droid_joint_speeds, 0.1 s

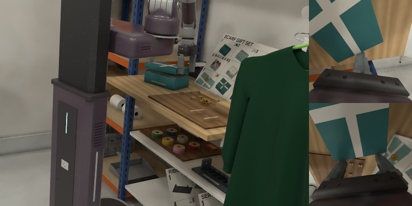R joints -28 60 15 70 -8 38 118, 488 21 95, 0 -10 -100, 99 12 -2, 85. L joints 6 50 21 88 -4 23 55, 464 240 87, -3 2 -100, -85 53 4, 0. Torso joints 808. Base. Camera -1110 -1280 568, 70 65 -30, 70 -71 10

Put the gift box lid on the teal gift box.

[0.00, 0.06, 0.00, -0.04, 0.00, -0.02, 0.01, 0.10, 0.01, 0.09, 0.02, -0.05, 0.00, -0.06, -0.01, 1.00, 0.000, 0.000, 0.000, 0.00]
